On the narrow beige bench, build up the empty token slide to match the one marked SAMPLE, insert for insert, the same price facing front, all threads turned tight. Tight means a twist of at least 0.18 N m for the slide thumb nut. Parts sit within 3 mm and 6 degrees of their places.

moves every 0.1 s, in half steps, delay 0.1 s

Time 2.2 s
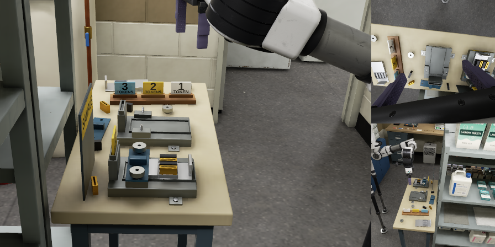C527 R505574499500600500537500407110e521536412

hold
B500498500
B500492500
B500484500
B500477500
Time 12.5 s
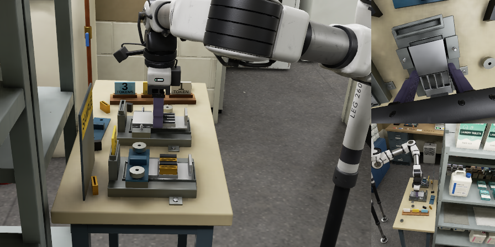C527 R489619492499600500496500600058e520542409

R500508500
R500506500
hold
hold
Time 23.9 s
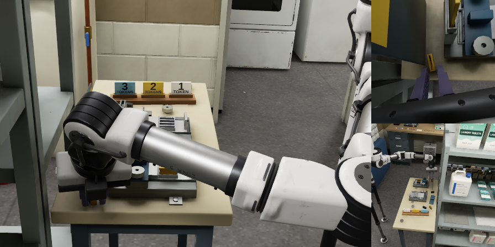C527 R465625423488588546597500524011e559588376

hold
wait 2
R500490500
R504478500
R521460497
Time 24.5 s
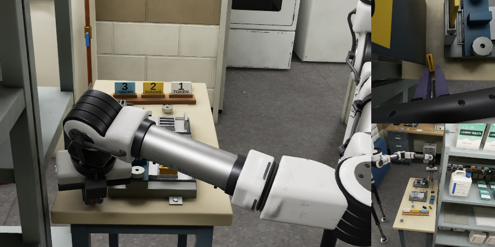C527 R465624423489588546597500524009e559588376

R540446497
R561432511
R572426530500496500500
R568436556499480498500
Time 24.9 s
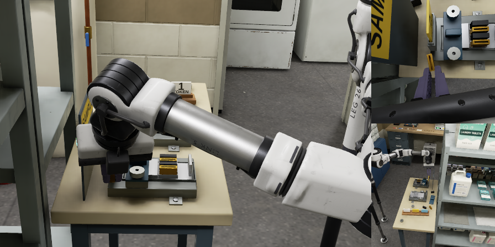C527 R475612424488588545597500525009e565584373

R557454579501462497500e536484488
R541476593502442499500e523490493
R530492596502428499500e510478493
R524502593502422499500e488462497
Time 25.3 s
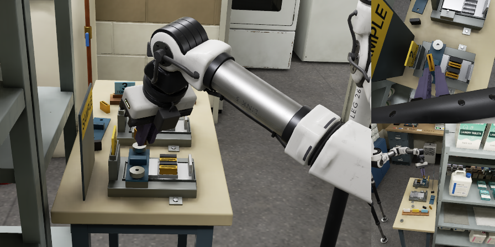C527 R487604441474589538583500556009e572579370

R517510589502424499500e458460504
R516514585502426499500e422476521
R517518587502426499500e390484538
R518520591502428499500
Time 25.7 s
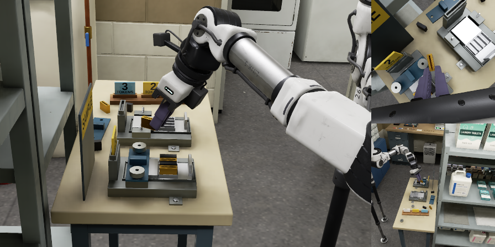C527 R491606460457589518540500592009e563572372

R524524595500436500500
R529526595500448500500
R532520582500470500500
R530516563
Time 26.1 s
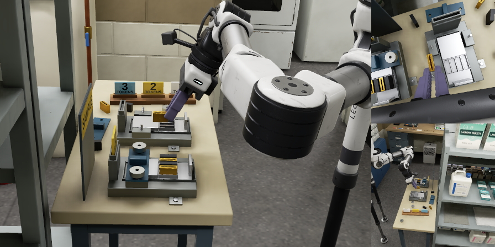C527 R496611481453588499498500600009e533566389

R521518535502498499500
R508522512
R500516500
hold
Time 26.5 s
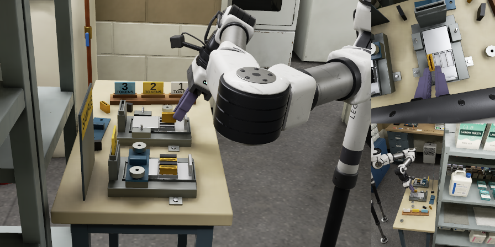C527 R499615487453588499496500600009e524567398

hold
hold
R498502501
R496504500
R496506500
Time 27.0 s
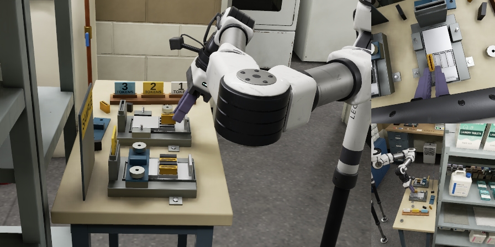C527 R499616487453588499496499600009e524567397

R497508499
R500508500
R500508500
R500508500
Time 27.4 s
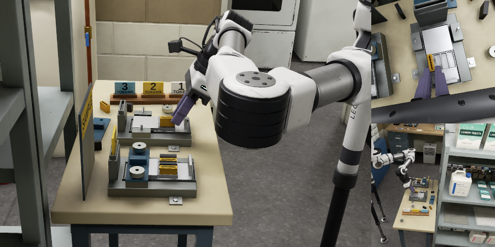C527 R498617487453588499496499600009e524568397

R500510500
R500510500
R500508500
R500506500
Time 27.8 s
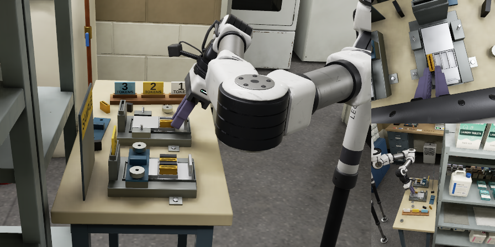C527 R498620487453588499496499600009e524569397

hold
R500504500499500498500
hold
hold
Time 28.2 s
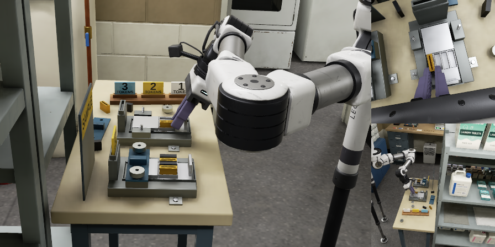C527 R498620487453588498496500600009e524569397

R500500500500500500500
hold
hold
hold
R500500500500500500510
R500500500500500500508
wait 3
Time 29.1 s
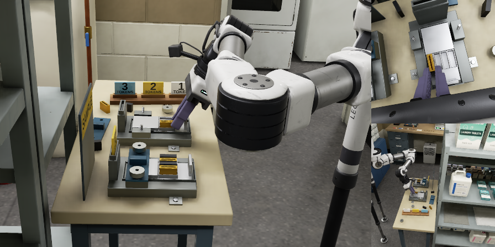C527 R498620487452588498496500600017e524569397

hold
hold
hold
R500486500499500498500
R499472503499504498525
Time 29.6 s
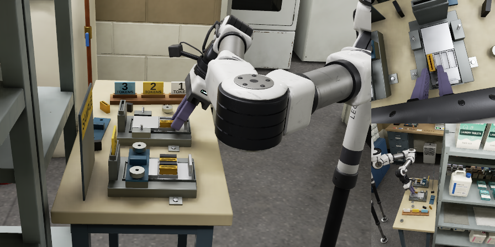C527 R498620487452588498496500600017e524569397

R490462516500520496500
R477462531499540489500
R466472545497562484500
R458484557495580480500
